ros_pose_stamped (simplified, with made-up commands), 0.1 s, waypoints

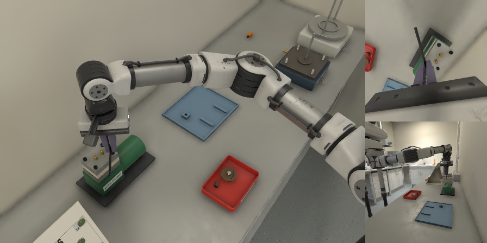R 812 195 169, -1 -1 -100, 76 65 -1, 4. Base. Camera 379 533 866, 36 -55 -75, -82 -57 3
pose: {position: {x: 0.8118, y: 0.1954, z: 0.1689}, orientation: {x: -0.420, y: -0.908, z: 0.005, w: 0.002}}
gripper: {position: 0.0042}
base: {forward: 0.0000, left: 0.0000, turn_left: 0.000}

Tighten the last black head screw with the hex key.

pose: {position: {x: 0.8127, y: 0.1949, z: 0.1677}, orientation: {x: -0.525, y: -0.851, z: 0.006, w: 0.002}}
gripper: {position: 0.0000}
base: {forward: -0.0002, left: 0.0002, turn_left: 0.000}
